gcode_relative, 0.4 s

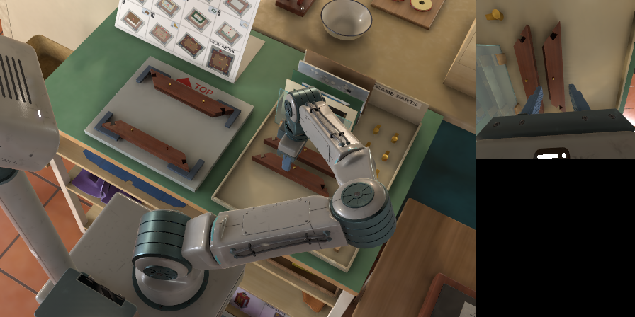R 480 -89 78, 0 0 -100, -100 1 0, 50. Base. Camera -280 -302 1319, 47 23 -85, 49 -87 4

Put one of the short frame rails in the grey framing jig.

G91 G1 X-1.5 Y-8.5 Z-19.6
